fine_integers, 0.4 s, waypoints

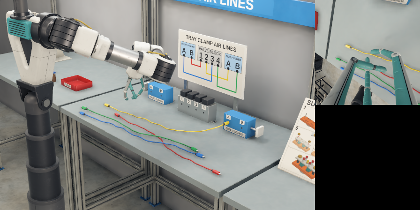R 535 -17 88, 12 39 -91, -28 -87 -41, 46, tips 0 53 154, 16 9 199, -15 9 200. Base. Camera -1097 -1633 980, 70 61 -38, 66 -75 0
53522,-1716,8812,-26933,4142,-824,4629,0,5301,15414,1569,933,19899,-1508,861,19951,0,0,0

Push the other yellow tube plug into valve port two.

51909,9503,5932,-27036,865,-121,4646,0,5307,15404,1563,951,19903,-1502,854,19956,12,0,1
